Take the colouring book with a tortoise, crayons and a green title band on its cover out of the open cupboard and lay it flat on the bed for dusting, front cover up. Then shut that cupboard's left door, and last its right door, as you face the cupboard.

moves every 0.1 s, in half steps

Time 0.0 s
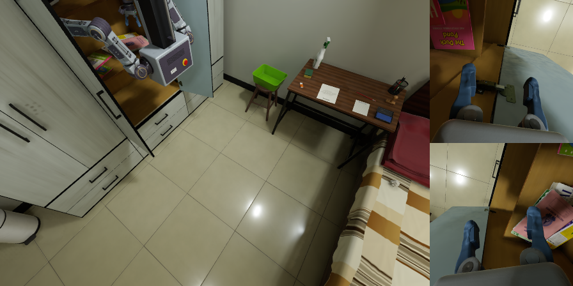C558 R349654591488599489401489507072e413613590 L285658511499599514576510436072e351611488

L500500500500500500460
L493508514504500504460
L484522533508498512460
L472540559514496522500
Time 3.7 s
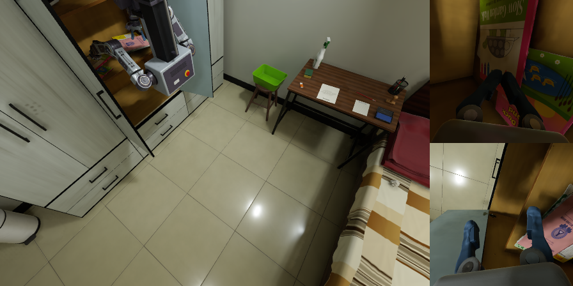C558 R349679591488599489401489506072e413637592 L251705581438563546551578462000e335654523

Re499522487
R500504500
hold
hold
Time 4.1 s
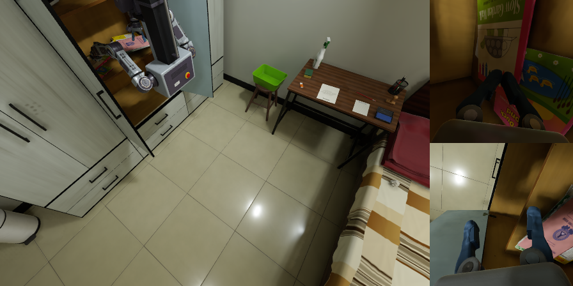C558 R349680591488599489401489506072e413639590 L251707581437563546551578462000e336657523

hold
B502500500
B511501500
B525503500
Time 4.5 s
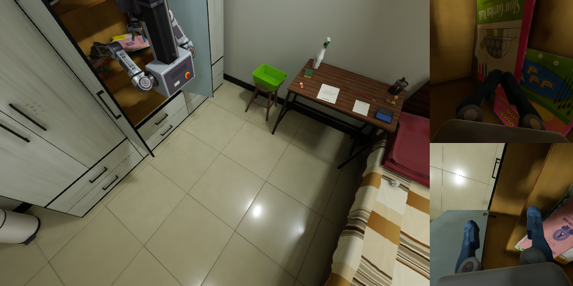C558 R348681592488599489401489506072e412639591 L250707581438563546551577462000e334657524

B540505500
B549505500
B550505500
B542504500
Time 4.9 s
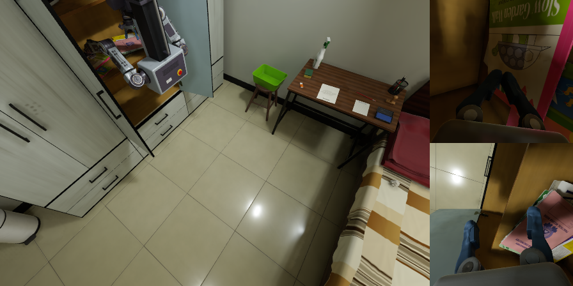C558 R331681602488599489401489506072e395639601 L233707591437563546551578463000e318657533

B528503500
B511502500
hold
hold
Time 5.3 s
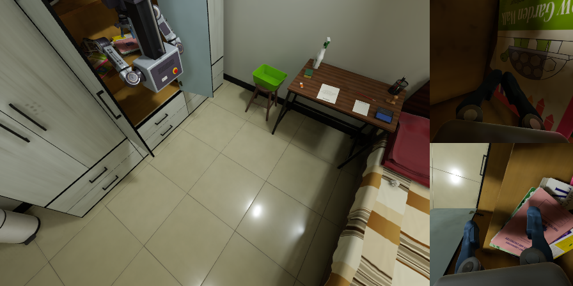C558 R324681605488599489401489506072e389640604 L227707595438563546551578462000e311657537

hold
hold
hold
R501500499
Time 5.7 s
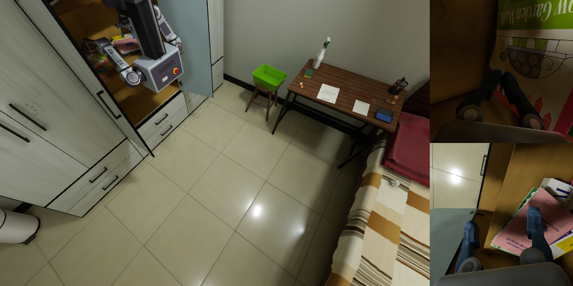C558 R325681605488599489401489506072e389639604 L227707595437563546551578462000e312657537

hold
hold
hold
L497522500
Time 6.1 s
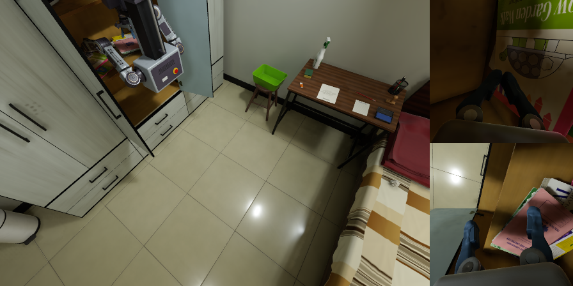C558 R325681605488599489401489506072e389639604 L227707595437563546551578462000e311657537

L494546502
L494568502
L494574502
L496560501
